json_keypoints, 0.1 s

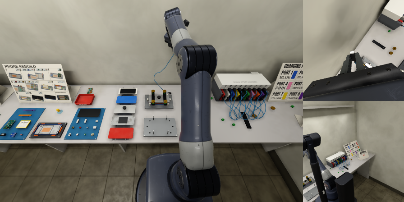R 733 -2 1147, 35 -26 -90, -62 -78 -2, 15. Base. Head 0 52. Camera 17 154 1541, 61 0 -79, 0 -100 0
{"arm": {"points": [690.6, 29.1, 1255.0, 743.8, 12.1, 1147.3, 722.0, -15.4, 1146.7]}, "base": [0.0, 0.0, 0.000], "head": [0.000, 0.909]}

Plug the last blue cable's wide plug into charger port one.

{"arm": {"points": [676.7, 4.3, 1304.9, 735.7, -15.6, 1201.8, 725.9, -33.4, 1201.6]}, "base": [0.0, 0.2, 0.000], "head": [-0.003, 0.906]}
